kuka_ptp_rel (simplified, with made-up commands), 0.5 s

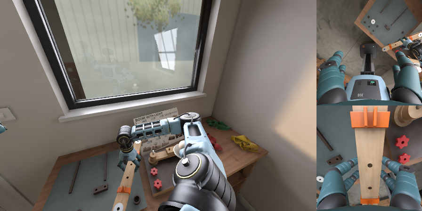R joints 49 78 -63 115 -102 82 10, 402 -349 964, -1 1 -100, -91 -42 0, 43, tips 18 -28 130, 19 31 131, -19 31 131, -19 -28 131. L joints 139 -10 -109 34 -40 115 -43, 447 -22 1402, 0 0 -100, 0 -100 0, 112, tips 19 66 131, 19 -66 131, -19 -66 131, -19 66 131. Torso joints 791. Base. Camera 96 -85 1523, 41 -80 -44, -89 -46 0

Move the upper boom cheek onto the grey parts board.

R: PTP_REL {A1 2.45, A2 -9.04, A3 -1.40, A4 -8.88, A5 -2.97, A6 1.70, A7 -9.41}
R: GRIP(27.9)
L: PTP_REL {A1 0.07, A2 0.13, A3 0.04, A4 0.36, A5 0.05, A6 -0.14, A7 0.17}
